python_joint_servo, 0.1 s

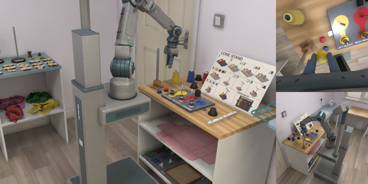R joints -49 23 -45 116 22 57 6, 458 90 937, -11 3 -99, -25 -97 0, 29. Torso joints 466. Base. Camera -705 -1329 1524, 50 77 -39, 84 -54 1
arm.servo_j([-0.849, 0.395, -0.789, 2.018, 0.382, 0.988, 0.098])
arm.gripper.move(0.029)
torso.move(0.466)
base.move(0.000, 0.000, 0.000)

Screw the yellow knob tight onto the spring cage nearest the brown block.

arm.servo_j([-0.789, 0.336, -0.811, 2.118, 0.320, 0.934, -0.099])
arm.gripper.move(0.000)
